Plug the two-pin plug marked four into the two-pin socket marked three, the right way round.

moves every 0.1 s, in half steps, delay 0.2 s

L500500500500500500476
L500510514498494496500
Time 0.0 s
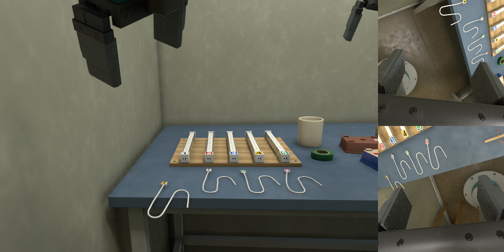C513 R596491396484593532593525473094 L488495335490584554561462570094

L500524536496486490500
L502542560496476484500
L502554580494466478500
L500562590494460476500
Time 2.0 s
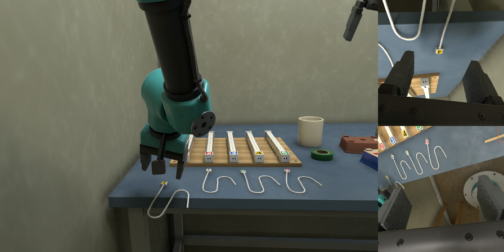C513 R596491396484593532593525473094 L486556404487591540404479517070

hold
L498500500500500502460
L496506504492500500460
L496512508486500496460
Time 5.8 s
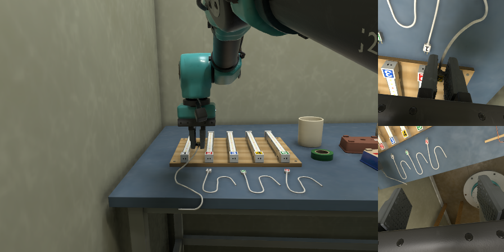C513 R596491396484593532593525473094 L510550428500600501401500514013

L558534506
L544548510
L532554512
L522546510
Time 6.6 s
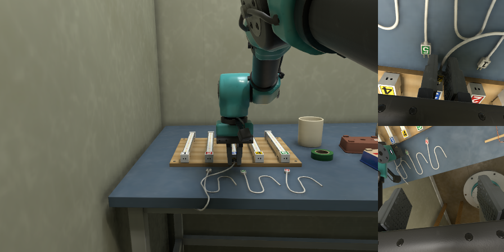C513 R596491396484593532593525473094 L533564430500600500401500513013

L500502500
hold
hold
L500500506502498500500
L500500510504498500500
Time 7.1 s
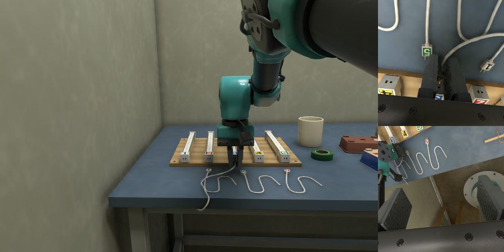C513 R596491396484593532593525473094 L533565431500600501401500513013

L500500510
L502500508502500500500
L502500508
L500500508
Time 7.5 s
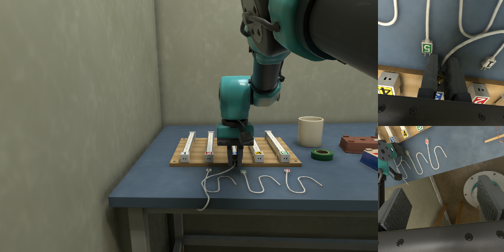C513 R596491396484593532593525473094 L533565432500600502401499512013

L500500510
L502500512
L502500514
L502500514
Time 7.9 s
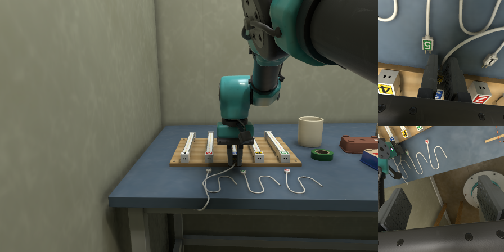C513 R596491396484593532593525473094 L533565433500600502401499512013

L500500512
hold
L500500506
L500500502
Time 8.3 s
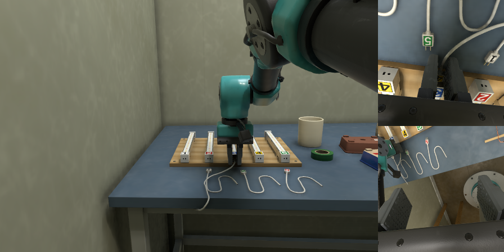C513 R596491396484593532593525473094 L533565435500600502401499512013

L500500500
L500500498
hold
hold
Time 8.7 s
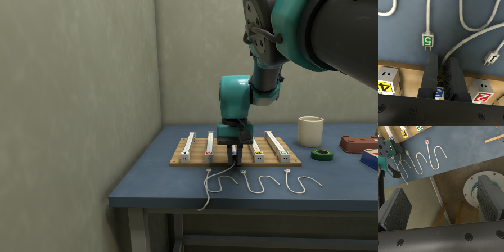C513 R596491396484593532593525473094 L533565435500600503401499512013

L500500498500500500532
hold
hold
hold
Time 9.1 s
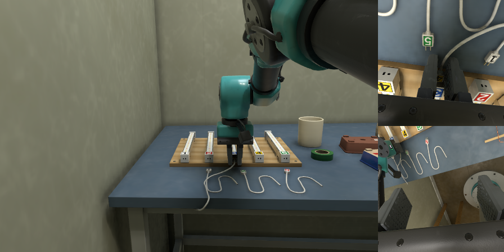C513 R596491396484593532593525473094 L533565435500600503401499512018

hold
hold
L500498500
L500486498
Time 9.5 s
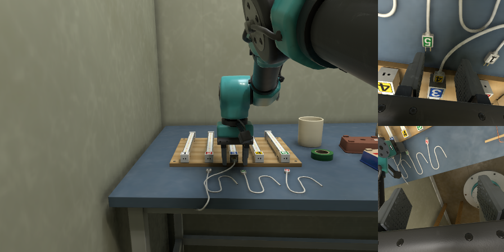C513 R596491396484593532593525473094 L533565434500600503401499512045

L500474494
L498460488504500500500
L498452482512500500500
L496450476522500502500
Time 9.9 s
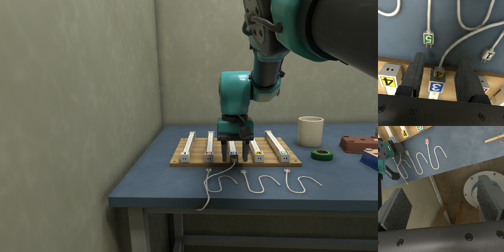C513 R596491396484593532593525473094 L533561434500600504401499512045

L496454472528500502500
L494454468530500502500
L494454468530500502500
L496462474526500502500
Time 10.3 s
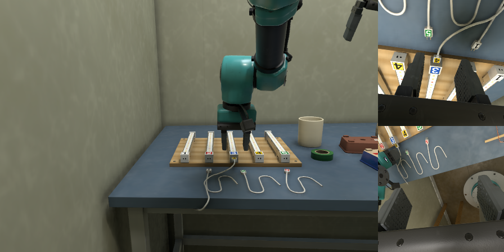C513 R596491396484593532593525473094 L532551428499598521401496512045

L498474480518500502500
L498488490510500500500
L500498496
L500500500
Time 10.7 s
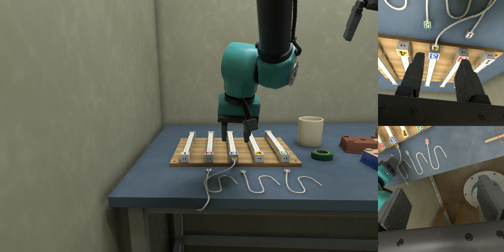C513 R596491396484593532593525473094 L532544423498593537401493511045

hold
hold
hold
hold
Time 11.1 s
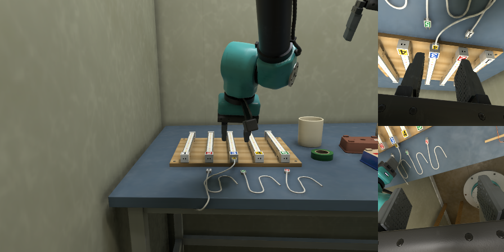C513 R596491396484593532593525473094 L532543423498593538401493511045

hold
hold
hold
hold
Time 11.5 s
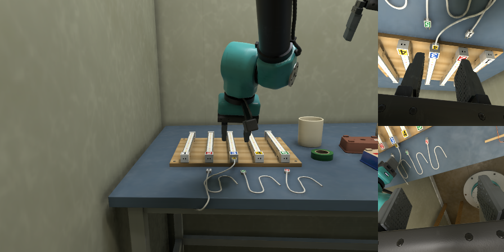C513 R596491396484593532593525473094 L532544423498593538401493511045

hold
hold
hold
hold
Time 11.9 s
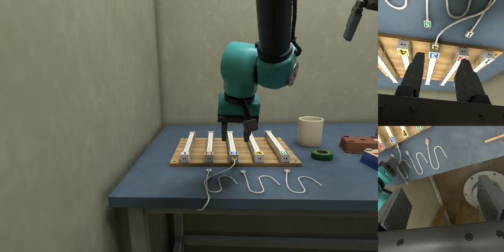C513 R596491396484593532593525473094 L532544423498593538401493511045

done
